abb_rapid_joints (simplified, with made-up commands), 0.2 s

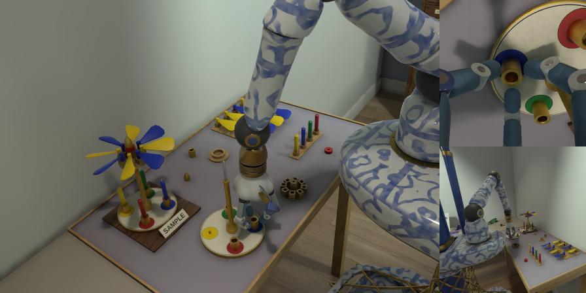R joints -53 42 -3 120 8 15 7, 312 306 41, 3 3 -100, 81 59 4, 27, tips 0 -21 146, 19 10 145, -19 10 145. Torso joints 562. Base. Camera -175 790 761, 62 -52 -59, -69 -71 -10
MoveAbsJ [-53.3,41.9,-3.3,120.4,8.3,15.3,6.8], v10, fine, tool0;
g_MoveTo 26.7;
Set_thumb [0.0,-21.5,145.6];
Set_index [18.9,10.1,145.3];
Set_middle [-18.6,10.3,145.5];
Set_torso [562.3];
Set_base [0.0,0.0,0.0];

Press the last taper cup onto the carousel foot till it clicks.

MoveAbsJ [-52.6,38.6,-3.5,122.7,8.0,16.3,6.5], v100, fine, tool0;
g_MoveTo 31.5;
Set_thumb [0.0,-23.0,146.1];
Set_index [20.6,11.4,145.8];
Set_middle [-20.5,11.1,145.9];
Set_base [-0.1,0.1,0.0];
